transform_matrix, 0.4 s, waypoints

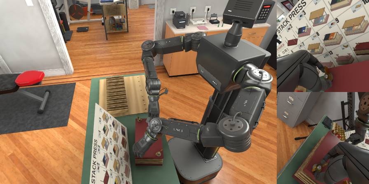R 441 7 127, 0 0 -100, 34 94 0, 10, tips 13 23 104, 13 55 105, 5 36 63, -8 34 55, -18 33 50. L 606 177 126, 0 0 -100, -99 -16 0, 11, tips 13 -23 105, 13 -56 106, 5 -36 62, -8 -34 55, -18 -32 50. Base. Camera 744 572 922, -24 -70 -68, -94 35 -2
right matrix: -0.940 0.340 0.003 0.441 0.340 0.940 0.002 0.007 -0.002 0.003 -1.000 0.127; gripper: 0.010; thumb: 0.013 0.023 0.104; index: 0.013 0.055 0.105; middle: 0.005 0.036 0.063; ring: -0.008 0.034 0.055; little: -0.018 0.033 0.050
left matrix: 0.160 -0.987 0.001 0.606 -0.987 -0.160 -0.003 0.177 0.003 -0.001 -1.000 0.126; gripper: 0.011; thumb: 0.013 -0.023 0.105; index: 0.013 -0.056 0.106; middle: 0.005 -0.036 0.062; ring: -0.008 -0.034 0.055; little: -0.018 -0.032 0.050
base: 0.000 0.000 0.000

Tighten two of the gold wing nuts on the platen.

right matrix: -0.926 0.377 0.004 0.442 0.377 0.926 0.003 0.007 -0.002 0.004 -1.000 0.126; index: 0.012 0.056 0.105; middle: 0.005 0.037 0.062; ring: -0.008 0.033 0.055
left matrix: 0.117 -0.993 0.002 0.606 -0.993 -0.117 -0.003 0.177 0.003 -0.002 -1.000 0.125; gripper: 0.010; ring: -0.008 -0.033 0.055
